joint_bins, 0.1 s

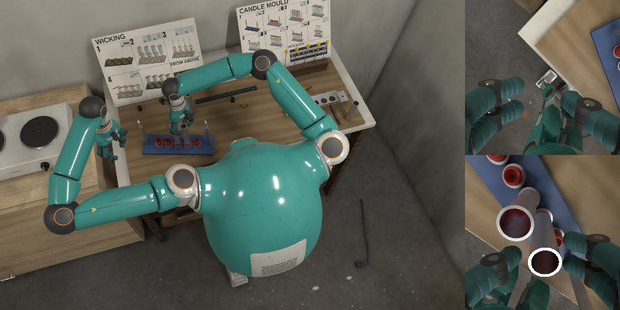R joints 131 9 -94 75 121 -74 133, 353 186 1014, 1 -1 -100, 69 -72 2, 35, tips 0 -27 146, 12 25 147, -12 25 147. L joints 106 124 -71 128 -61 102 -16, 256 417 1123, 0 1 -100, 69 -73 0, 31, tips 0 24 145, 12 -23 147, -12 -24 146. Torso joints 470. Base. Camera -428 188 2193, 46 -11 -88, -27 -96 -2

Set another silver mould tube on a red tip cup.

130 129 130 127 129 125 127 71 128 128 128 128 128 128 128 128 128 128 128 128 128 128 128 128 62 128 128 128 128 128 128 128 128 128 128 128 128 128
